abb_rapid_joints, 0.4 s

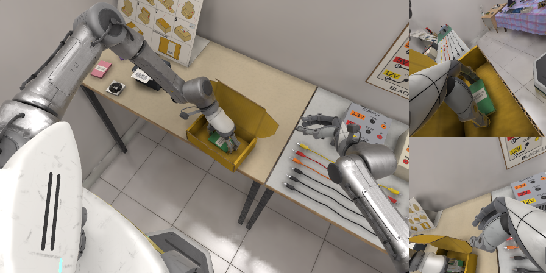R joints 47 73 -58 114 81 -25 84, 649 -209 1015, -7 88 -48, 95 -9 -31, 24, tips 15 31 134, 25 71 135, 7 71 135, -11 43 72. L joints 87 37 -129 91 2 16 70, 559 25 819, 0 0 -100, 9 100 0, 88, tips 10 2 134, 26 -103 135, 7 -103 135, -11 -46 60. Torso joints 755. Base. Camera 122 -209 1751, 40 28 -88, 55 -84 -2
T_ROB_R: MoveAbsJ [47.0,73.5,-58.1,114.1,81.1,-25.0,83.7], vmax, fine, tool0;
T_ROB_R: g_MoveTo 23.9;
T_ROB_R: Set_thumb [15.3,30.7,133.8];
T_ROB_R: Set_index [25.4,71.0,135.3];
T_ROB_R: Set_middle [7.1,70.6,134.8];
T_ROB_R: Set_ring [-11.1,43.5,71.7];
T_ROB_L: MoveAbsJ [87.5,36.8,-128.5,90.8,1.7,16.3,69.7], vmax, fine, tool0;
T_ROB_L: g_MoveTo 88.2;
T_ROB_L: Set_thumb [10.0,1.8,134.0];
T_ROB_L: Set_index [25.9,-102.5,135.4];
T_ROB_L: Set_middle [6.9,-102.7,135.2];
T_ROB_L: Set_ring [-10.8,-46.5,60.1];
Set_torso [755.2];
Set_base [0.0,0.0,0.0];

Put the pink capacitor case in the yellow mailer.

T_ROB_R: g_MoveTo 23.7;
T_ROB_R: Set_thumb [15.1,30.4,133.8];
T_ROB_R: Set_index [25.9,70.8,135.4];
T_ROB_R: Set_middle [7.1,71.1,134.9];
T_ROB_R: Set_ring [-11.4,43.5,71.6];
T_ROB_L: MoveAbsJ [88.2,37.1,-128.7,91.5,1.7,16.3,70.1], vmax, fine, tool0;
T_ROB_L: g_MoveTo 96.0;
T_ROB_L: Set_thumb [9.9,4.7,134.0];
T_ROB_L: Set_index [25.8,-107.0,135.4];
T_ROB_L: Set_middle [6.9,-107.3,135.2];
T_ROB_L: Set_ring [-10.7,-43.1,69.7];
Set_base [0.0,-0.1,0.0];
